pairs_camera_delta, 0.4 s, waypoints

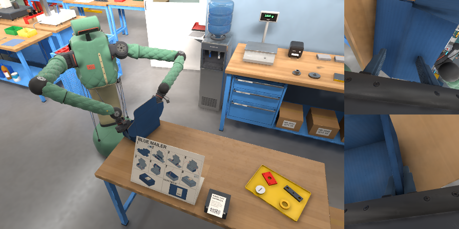R -311 166 1641, 42 85 32, -63 53 -57, 9. L -165 -23 1742, -48 88 -6, -41 -28 -87, 63. Base. Camera 1212, -4 -76 -65

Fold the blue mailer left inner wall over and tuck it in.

R: position x=+0 y=+0 z=+0 rotation rx=-0.1 ry=+0.1 rz=+0.1 grip=-4 | L: position x=-15 y=+18 z=-8 rotation rx=+12.6 ry=+6.3 rz=-8.8 grip=+2 | base forward=+0 left=+0 turn_left=+0.0
